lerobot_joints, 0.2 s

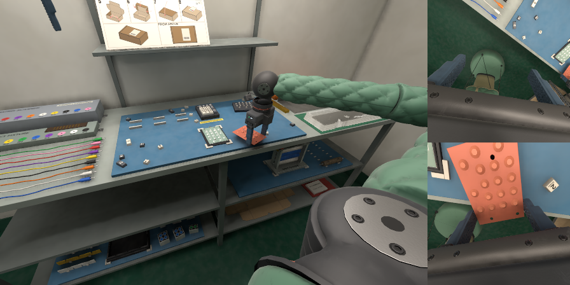R joints 81 100 -78 130 92 -91 29, 470 -566 49, 0 0 -100, 2 -100 0, 81. L joints 125 25 -88 97 -57 102 -104, 641 -27 436, 0 0 -100, 0 -100 0, 110. Torso joints 486. Base. Camera 125 -60 460, 62 -51 -60, -64 -77 0
{"right_j1.pos": 80.7, "right_j2.pos": 100.0, "right_j3.pos": -78.3, "right_j4.pos": 130.1, "right_j5.pos": 92.4, "right_j6.pos": -90.8, "right_j7.pos": 29.1, "right_grip.pos": 74, "left_j1.pos": 124.6, "left_j2.pos": 25.4, "left_j3.pos": -87.8, "left_j4.pos": 97.1, "left_j5.pos": -56.7, "left_j6.pos": 101.7, "left_j7.pos": -104.1, "left_grip.pos": 100, "t1.pos": 486.1, "forward.pos": 0.0, "left.pos": 0.0, "turn_left.pos": 0.0}

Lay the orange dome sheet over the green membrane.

{"right_j1.pos": 80.1, "right_j2.pos": 96.1, "right_j3.pos": -76.4, "right_j4.pos": 128.1, "right_j5.pos": 92.8, "right_j6.pos": -92.1, "right_j7.pos": 6.0, "right_grip.pos": 72, "left_j1.pos": 124.7, "left_j2.pos": 25.4, "left_j3.pos": -87.8, "left_j4.pos": 97.1, "left_j5.pos": -56.6, "left_j6.pos": 101.7, "left_j7.pos": -104.0, "left_grip.pos": 100, "t1.pos": 486.1, "forward.pos": 0.0, "left.pos": 0.0, "turn_left.pos": 0.0}
